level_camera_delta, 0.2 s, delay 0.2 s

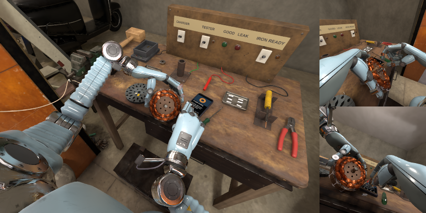R 81 401 308, 7 67 74, 40 -69 60, 0, tips 15 70 126, 17 104 128, 7 69 81, -9 62 69, -21 61 61. L 18 400 369, 10 82 -57, -98 -3 -21, 108, tips 16 -21 126, 25 -155 127, 7 -150 129, -11 -147 122, -27 -149 106. Camera 1224, 0 76 65, 100 0 0

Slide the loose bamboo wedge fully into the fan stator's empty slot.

R499498489481484513499t501504500i500500500m500501500r499501503l501499502 L500501500500500500492t500486503i498523506m500512502r500500500l500500500
